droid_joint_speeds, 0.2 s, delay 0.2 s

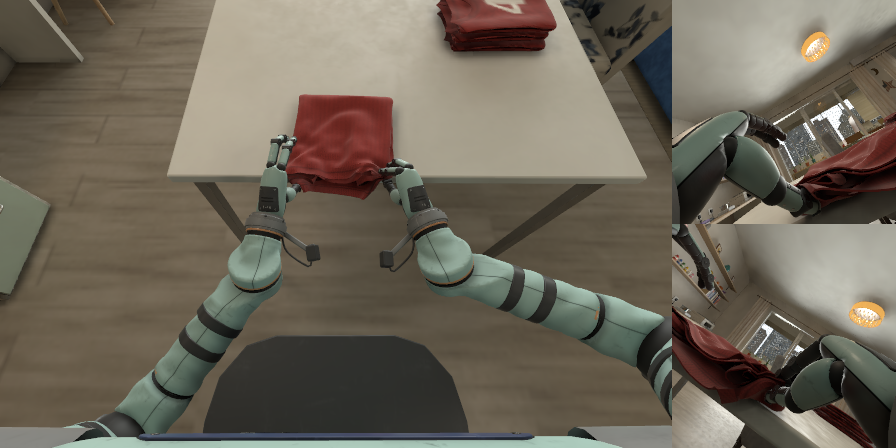R joints 26 45 -56 120 -42 -58 119, 482 -93 26, 73 34 -59, 61 6 79, 0, tips 13 30 105, 18 43 106, 3 42 106. L joints 4 12 -32 114 -74 -31 105, 487 72 50, 85 -28 -45, -49 -12 -86, 71, tips 13 2 105, 18 -81 105, 4 -81 105. Torso joints 184. Base. Head 0 54. Camera 165 -1 498, 41 0 -91, 0 -100 0

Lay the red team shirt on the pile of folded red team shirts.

[0.00, 0.00, 0.00, 0.00, 0.00, 0.00, 0.00, 1.00, 0.000, 0.000, 0.000, 0.000, 0.000, 0.000, 0.000, 0.000, 0.000, 0.00, -0.01, 0.02, 0.01, 0.20, -0.01, -0.13, 0.28, 0.001, -0.008, 0.000, 0.000, 0.022, 0.000, 0.000, 0.017, 0.000, 0.000, 0.000, 0.000, 0.00, 0.00, 0.00]
